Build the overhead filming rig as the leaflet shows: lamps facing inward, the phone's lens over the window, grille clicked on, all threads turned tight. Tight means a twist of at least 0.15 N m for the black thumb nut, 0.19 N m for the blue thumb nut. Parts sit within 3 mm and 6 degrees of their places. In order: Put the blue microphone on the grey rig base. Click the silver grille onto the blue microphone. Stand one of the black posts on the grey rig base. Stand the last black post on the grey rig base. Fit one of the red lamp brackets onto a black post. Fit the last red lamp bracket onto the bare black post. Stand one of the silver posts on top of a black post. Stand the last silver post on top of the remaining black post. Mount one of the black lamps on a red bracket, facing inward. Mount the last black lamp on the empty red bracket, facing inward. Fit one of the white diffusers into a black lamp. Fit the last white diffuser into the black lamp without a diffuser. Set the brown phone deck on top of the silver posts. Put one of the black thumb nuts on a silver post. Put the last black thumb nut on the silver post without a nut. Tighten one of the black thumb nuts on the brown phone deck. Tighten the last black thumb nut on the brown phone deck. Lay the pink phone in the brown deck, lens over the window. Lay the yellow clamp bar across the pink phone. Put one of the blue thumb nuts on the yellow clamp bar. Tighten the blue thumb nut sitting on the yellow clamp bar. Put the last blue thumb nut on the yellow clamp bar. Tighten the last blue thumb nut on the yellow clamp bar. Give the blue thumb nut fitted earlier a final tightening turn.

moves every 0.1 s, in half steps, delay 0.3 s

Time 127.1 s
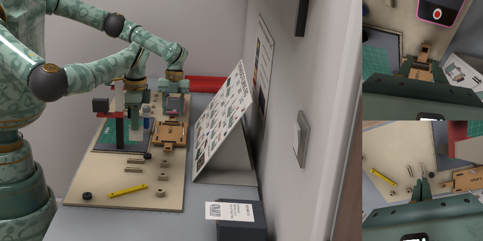C523 R473651592501600501505499600002e425599537 L500674668498598480600501495048e443605720

R406444505
R407448523
R422452548500498504500
R440458571
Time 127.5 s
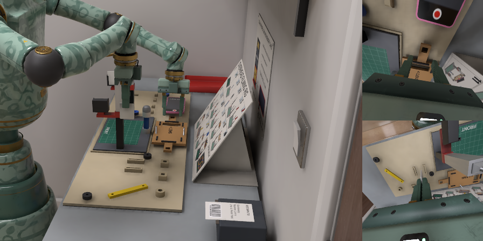C523 R464634591501600500505499600002e423588531 L500674668498598480600501495048e443605720

R460478582
R476498581502500502500e547498560
R489514567
R498520548
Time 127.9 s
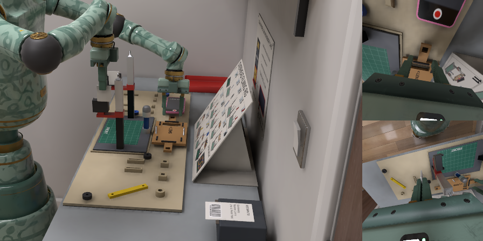C523 R447624600500600500504499600002e425579532 L500674668498598480600501495048e443605720

R499514524
R498504508
hold
hold
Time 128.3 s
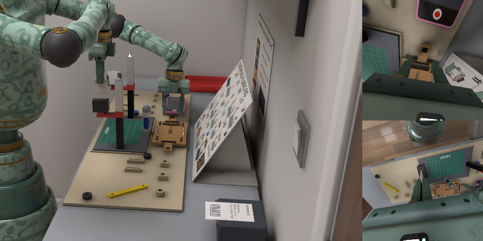C523 R444626614499600501504499600002e433580542 L500674668498598480600501495048e443605720

R494504500500502496500
R490508501498504492500
R492508500498504494500
R496504500
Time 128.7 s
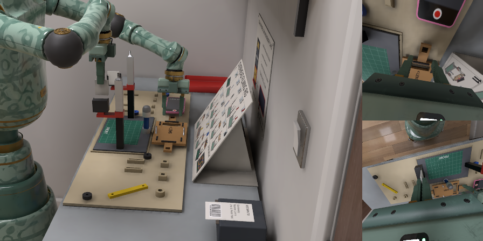C523 R444626615500600501504499600002e433580543 L500674668498598480600501495048e443605720

R498506500
R500506500
R500506500
R498508500
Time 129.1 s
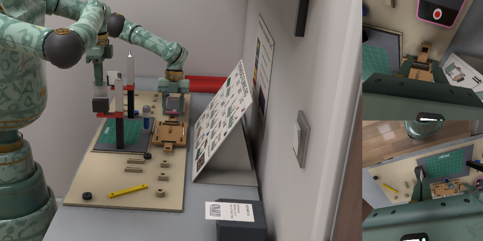C523 R443628615503600500507499600002e433581543 L500674668498598480600501495048e443605720

R498508500
R498508500
hold
hold
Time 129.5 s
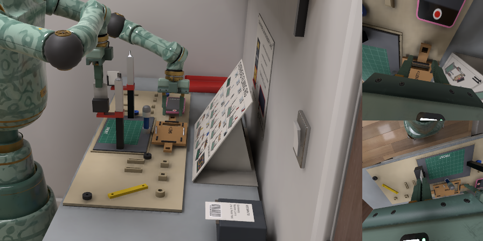C523 R443630615503600500507499600002e433582543 L500674668498598480600501495048e443605720

hold
R500510500
R500524500
R500530500
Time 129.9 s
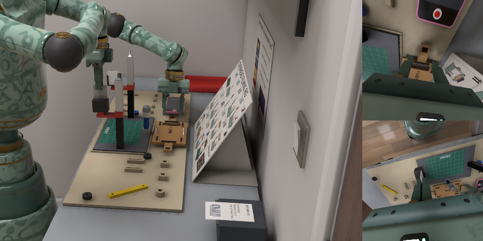C523 R443631615503600500507499600002e433583543 L500674668498598480600501495048e443605720

R500526500
R500518500e496522498
R500510500
R500504500
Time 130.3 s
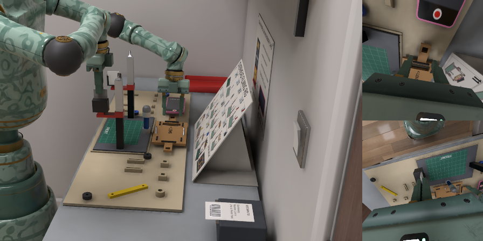C523 R443635615503600500507500600002e433586543 L500674668498598480600501495048e443605720

R498502500500500498521
R498500500
hold
hold
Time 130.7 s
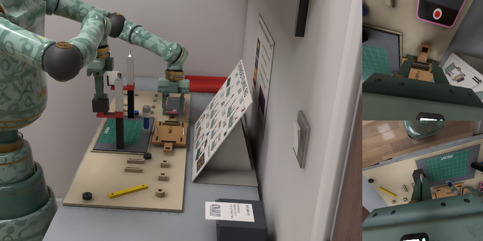C523 R444638615503600500507499600002e432589543 L500674668498598480600501495048e443605721

R500498500
R500490500
R498482500
R498476500
R500472496500498502525
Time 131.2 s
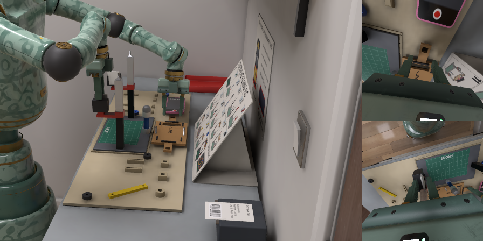C523 R443638615504600500507499600023e432589543 L500674668498598480600501495048e443605721

R509464480502492502500
R520458459502482500500
R531472438502470500500e466504454
R540492426504462500500
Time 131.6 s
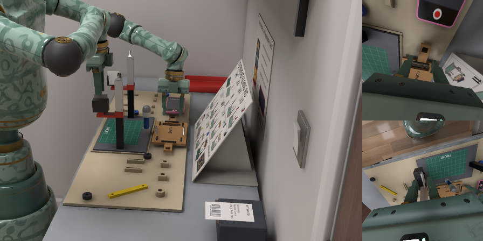C523 R443633615503600500506499600037e433585543 L500674668498598480600501495048e443605721

R548508425504458500500
R555514431504454498500
R559520441504450496500
R560528451504448496500
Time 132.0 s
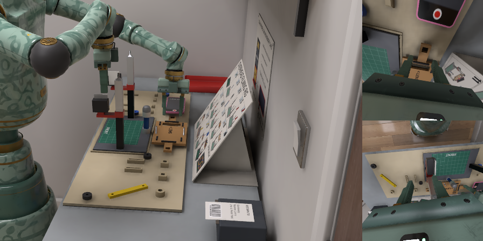C523 R450628603503600504486497599048e426585533 L500674668498598480600500495048e443605720

R558544467504448496500
R559558483504448494500e499564524
R560566501506450494500
R559566513506452494500
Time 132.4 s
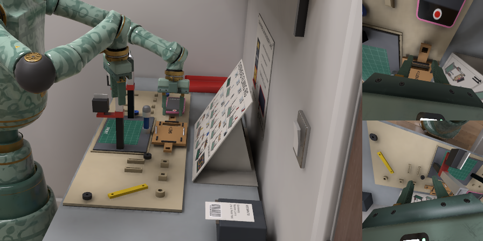C523 R462632590502600508452494588048e419593528 L500674668498598480600500495048e443605720

R557566527504454492500
R556566537504454492500
R552564547506456492500
R551560556505458490500
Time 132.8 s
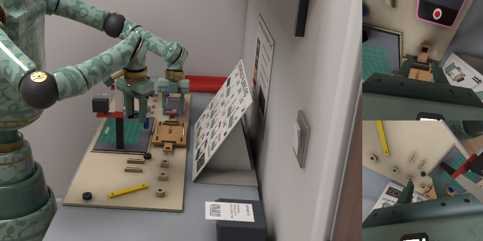C523 R475645588501599513424492564048e420606535 L500674668498598480600500495048e443605721

R549558564503462490500
R545556568503464490500
R541552568504466492500
R537546564504472492500
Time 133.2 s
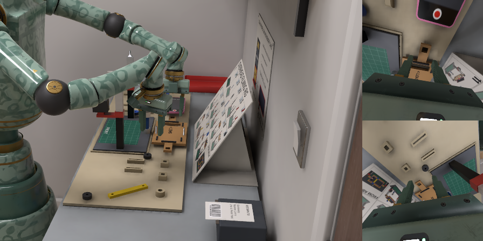C523 R487659597501598518407495536048e425615549 L500674668498598480600500495048e443605721

R529532553504480492500
R518520537502486494500
R509508520
hold
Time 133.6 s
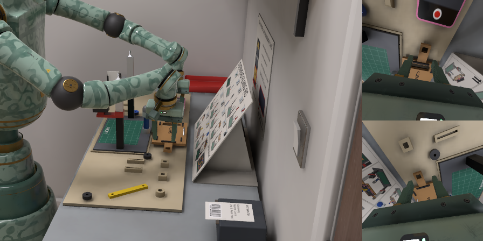C523 R496670610501598521401498512048e431617566 L500674668498598480600501495048e443605720

R500498504500500498500
R500498502
R500502502 L498502500
R500518506 L498518496
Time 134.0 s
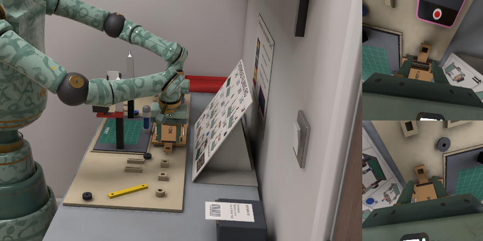C523 R498673614501598521400500506048e432617572 L500674668498598480600501495048e443605720

R499534512 L500534492498498500500
R499532510 L500532492
R500518506 L500518496
R498508502 L498508498
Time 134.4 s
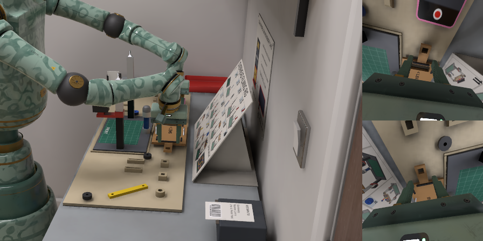C523 R499675615502598521400501506048e432617573 L500676667498598480600501495048e443606720

L498504500
hold
R500500500
R500500500500500500460 L500498500500500500460
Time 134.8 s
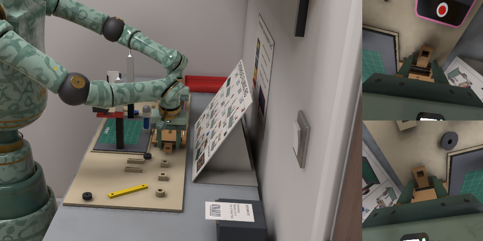C523 R499680617502598521400501506048e432618576 L500681666498598479600501496048e443608717

R500498500500500500460 L500498500500500500460
R500498500500500500460 L500498500500500500464
R500498500500500500490
R498496500500500500490 L498496500
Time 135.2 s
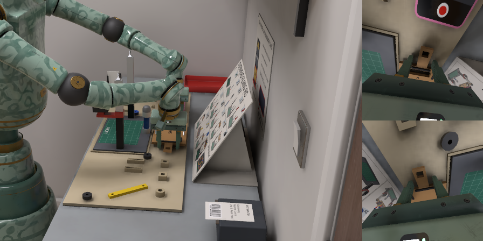C523 R499680617502598521400501506043e432618576 L500681666498598479600501496036e443608717

R498488500500500500490 L498486500
R498472500 L498472500
R500448500 L498448500
R500424500 L498426500
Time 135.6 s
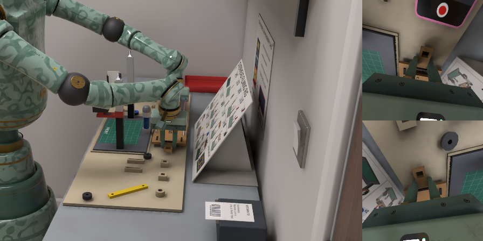C523 R498679617502598521400501506025e432618576 L500681666498598479600501496026e443608717

R498406500 L500408500500502500500e511450525
R494400500500500500500 L496400500
R484400501 L486400501
R470404502 L472404501
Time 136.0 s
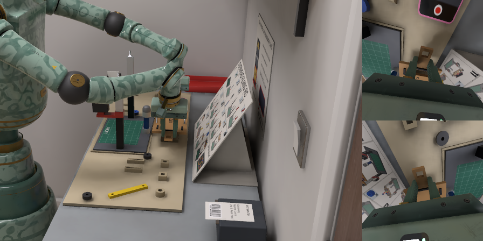C523 R498667617502598521400501505025e433616573 L500668666499598479600500496026e444604721

R458408502 L458408502
R448410503 L448410503
R444412501 L444410503
R442412501 L444410503
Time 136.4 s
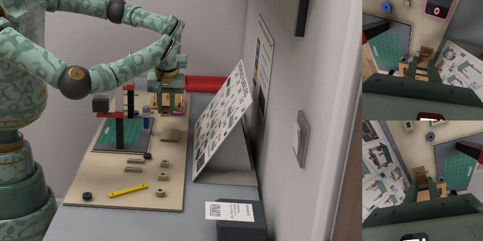C523 R494647617503598521400501506025e435610566 L496648666500598480600499495026e445593728

R442412501 L442412503
R440414503 L440414503
R434420503 L436420505
R430428502e498450470 L432428503
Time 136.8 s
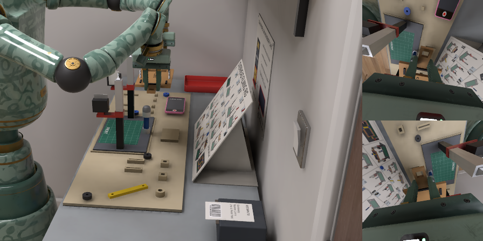C523 R483628617503598521400501506025e435602557 L485629667500598480600499495026e444583737

R432452501 L434452503
R440480501 L440478503
R450506503 L450504503
R460518502 L460518502
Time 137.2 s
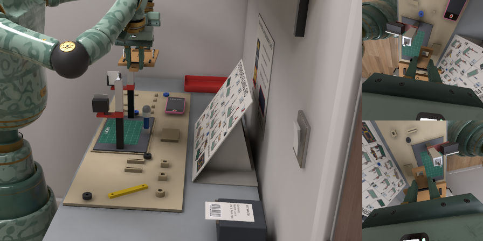C523 R469613618503598521400501506025e436589550 L471614668500598480600499495026e441572743

R476516501 L476516501
hold
hold
hold
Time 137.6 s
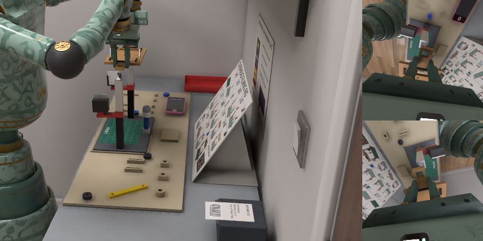C523 R459614619502598521400501506025e434589546 L462615668499598480600500495026e438571747

R498504500 L496504500
R496510502 L494510500
R496510502 L496512500498500500500
R498508502 L498508500
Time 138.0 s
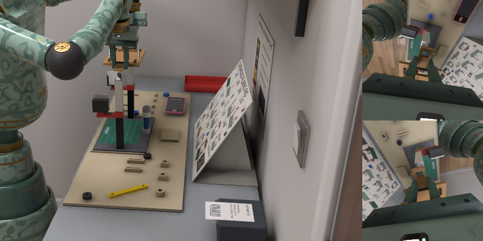C523 R459615619501598521400500506025e433589545 L461615668499598480600500495026e438572747

R498506502 L498506500
R498506500 L498506498
R498510500 L498510498
R498514500 L498512498
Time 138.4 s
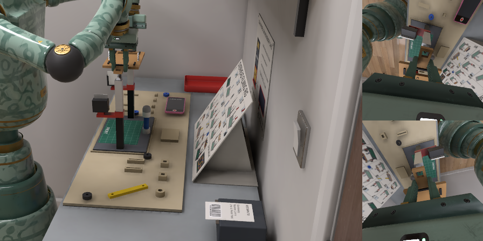C523 R459617619502598521400500506025e433591545 L461618669499598480600500496026e438573748

R500514502 L498514500
R500514502 L500514500
R498514502 L498516498
R498514500e496516504 L498514498
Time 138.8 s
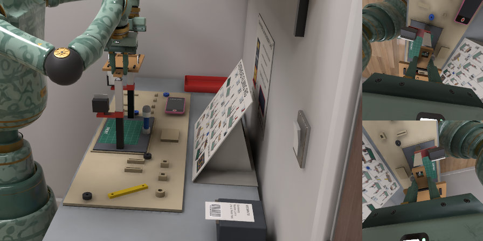C523 R459620619502598521400500506025e433592545 L461620669499598480600500496026e438574748

Re496516504 L498508498
hold
R498502502 L498502500500500502500
hold
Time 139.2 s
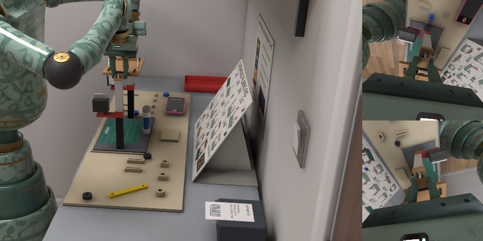C523 R459622619502598521400501505025e432595545 L461623668499598479600500496026e437577748

hold
R498502502500500500521 L498502500500500502521
hold
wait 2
L500498500
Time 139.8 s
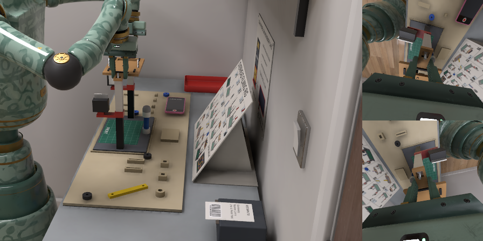C523 R458622619502598521400500506030e432596546 L461623668499598479600500496034e437577748

R500492500 L500492500
R500482500 L500482500
R500474498 L498472500
R498468494 L498464502500496500500
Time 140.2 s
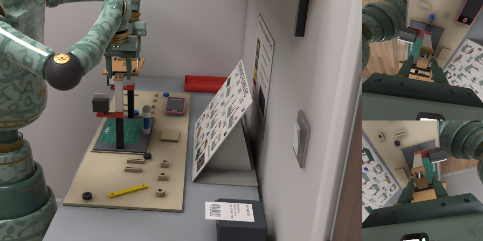C523 R458623619502598521400500505046e432596546 L461624668498598479600501496047e437577748

R495458480500496498500 L501456512502486502500
R492454460498490498500 L501454528502472506500
R488472430494484498500 L502464548504450510500
R483500411492480498500e457502440 L503476564507432514500
